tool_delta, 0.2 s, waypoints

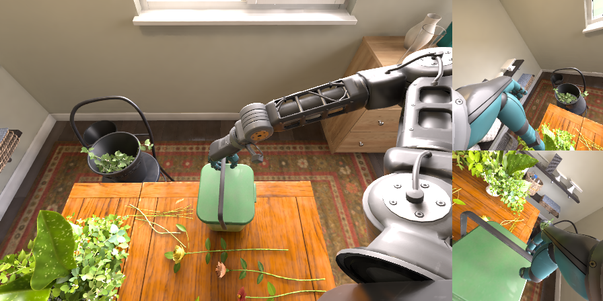R 0 608 334, 16 99 4, -99 16 2, 23, tips 15 28 125, 21 66 125, 4 66 125, -12 67 122. L -390 226 203, 0 100 0, 83 0 -55, 96, tips 15 12 123, 21 -106 124, 4 -106 125, -13 -107 122. Base. Camera 890, 0 84 54, 100 0 0

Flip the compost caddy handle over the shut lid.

R499478507481500501499t500500500i500500500m500499500r499499500 L500500500500500500500 B500500500
